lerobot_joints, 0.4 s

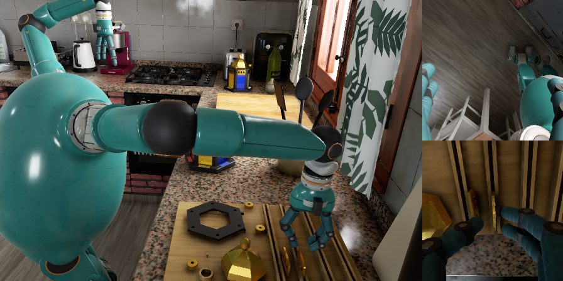R joints 82 117 -87 88 -68 78 -155, 314 -631 86, -1 2 -100, 79 -62 -2, 20, tips 0 -19 146, 12 18 147, -12 18 147. L joints 41 122 11 113 -43 110 -50, 261 354 327, 0 0 -100, 0 -100 0, 126, tips 0 75 145, 12 -74 147, -12 -74 147. Torso joints 466. Base. Camera -215 -996 580, 54 74 -40, 81 -58 3
{"right_j1.pos": 82.1, "right_j2.pos": 117.4, "right_j3.pos": -86.8, "right_j4.pos": 88.5, "right_j5.pos": -67.8, "right_j6.pos": 77.8, "right_j7.pos": -154.9, "right_grip.pos": 16, "right_thumb_x.pos": 0.0, "right_thumb_y.pos": -19.1, "right_thumb_z.pos": 145.5, "right_index_x.pos": 11.5, "right_index_y.pos": 18.1, "right_index_z.pos": 146.6, "right_middle_x.pos": -11.5, "right_middle_y.pos": 18.0, "right_middle_z.pos": 146.6, "left_j1.pos": 41.2, "left_j2.pos": 121.9, "left_j3.pos": 10.9, "left_j4.pos": 113.3, "left_j5.pos": -43.3, "left_j6.pos": 109.7, "left_j7.pos": -50.3, "left_grip.pos": 100, "left_thumb_x.pos": 0.0, "left_thumb_y.pos": 75.1, "left_thumb_z.pos": 145.4, "left_index_x.pos": 11.5, "left_index_y.pos": -74.1, "left_index_z.pos": 146.5, "left_middle_x.pos": -11.5, "left_middle_y.pos": -74.1, "left_middle_z.pos": 146.5, "t1.pos": 465.7, "forward.pos": 0.0, "left.pos": 0.0, "turn_left.pos": 0.0}

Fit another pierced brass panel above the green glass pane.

{"right_j1.pos": 81.7, "right_j2.pos": 117.2, "right_j3.pos": -87.1, "right_j4.pos": 87.5, "right_j5.pos": -67.8, "right_j6.pos": 77.5, "right_j7.pos": -156.1, "right_grip.pos": 16, "right_thumb_x.pos": 0.0, "right_thumb_y.pos": -19.6, "right_thumb_z.pos": 145.5, "right_index_x.pos": 11.5, "right_index_y.pos": 18.4, "right_index_z.pos": 146.6, "right_middle_x.pos": -11.5, "right_middle_y.pos": 17.5, "right_middle_z.pos": 146.6, "left_j1.pos": 41.2, "left_j2.pos": 122.0, "left_j3.pos": 10.9, "left_j4.pos": 113.3, "left_j5.pos": -43.3, "left_j6.pos": 109.7, "left_j7.pos": -50.4, "left_grip.pos": 100, "left_thumb_x.pos": 0.0, "left_thumb_y.pos": 75.1, "left_thumb_z.pos": 145.4, "left_index_x.pos": 11.5, "left_index_y.pos": -74.1, "left_index_z.pos": 146.5, "left_middle_x.pos": -11.5, "left_middle_y.pos": -74.1, "left_middle_z.pos": 146.5, "t1.pos": 465.7, "forward.pos": 0.1, "left.pos": 0.1, "turn_left.pos": 0.0}
